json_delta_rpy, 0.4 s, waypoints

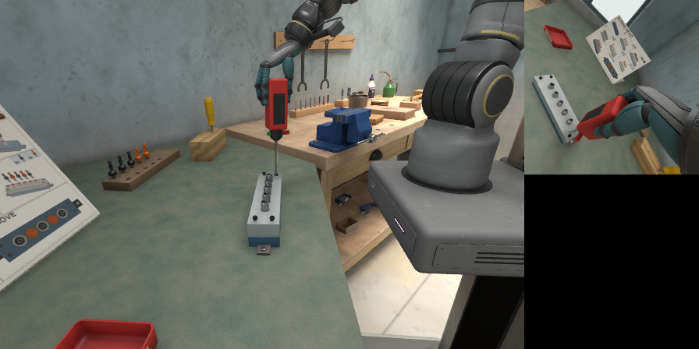R 389 -82 1094, 1 0 -100, 94 35 1, 37, tips 15 17 108, 21 67 108, 2 67 111. Base. Camera 360 509 1167, 11 -91 -39, -99 -10 -4

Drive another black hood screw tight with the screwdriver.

{"arm": {"position": {"x": 0.4, "y": 0.1, "z": 6.2}, "rotation": {"roll": 0.0, "pitch": 0.0, "yaw": -0.1}, "grip": 0.27, "thumb": {"thumb_x": 3.4, "thumb_y": 25.8, "thumb_z": -5.2}, "index": {"index_x": -0.9, "index_y": -10.6, "index_z": -0.5}, "middle": {"middle_x": -0.1, "middle_y": -11.3, "middle_z": -2.1}}}
